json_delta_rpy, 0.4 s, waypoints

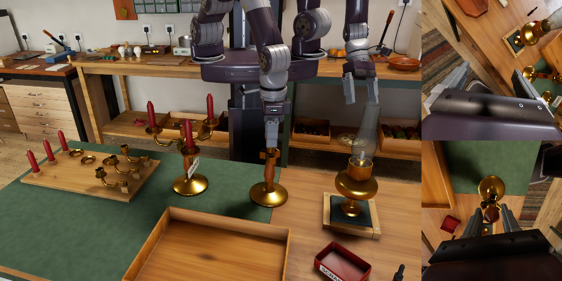R 480 9 203, 0 0 -100, -100 3 0, 42. L 301 313 235, 55 5 -83, 43 -87 24, 94. Base. Camera 1247 -93 633, -87 -8 -49, -6 100 -5

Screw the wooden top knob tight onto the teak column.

{"right": {"position": {"x": 0.2, "y": -0.1, "z": 0.4}, "rotation": {"roll": -0.4, "pitch": 0.0, "yaw": 51.3}}, "left": {"position": {"x": 0.0, "y": 0.1, "z": -0.1}, "rotation": {"roll": 0.1, "pitch": -0.1, "yaw": 0.0}}, "base": {"forward": 0.0, "left": -0.1, "turn_left": 0.0}}
